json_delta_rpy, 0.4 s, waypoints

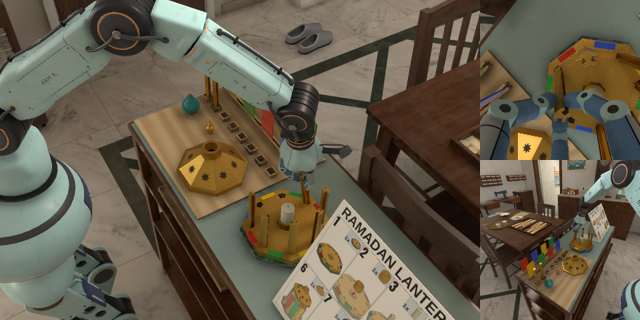R 531 -314 150, 20 6 -98, -92 -32 -21, 10, tips 0 -12 146, 11 7 146, -12 7 146. Base. Camera 29 -915 1052, 33 59 -74, 87 -50 -1

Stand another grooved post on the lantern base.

{"arm": {"position": {"x": 8.9, "y": 3.4, "z": 0.0}, "rotation": {"roll": -1.5, "pitch": 4.4, "yaw": 0.0}, "grip": 0.00, "thumb": {"thumb_x": 0.0, "thumb_y": 7.7, "thumb_z": -3.8}, "index": {"index_x": -14.7, "index_y": -5.4, "index_z": -8.0}, "middle": {"middle_x": 13.3, "middle_y": -5.5, "middle_z": -7.0}}, "base": {"forward": -0.1, "left": -0.2, "turn_left": 0.0}}
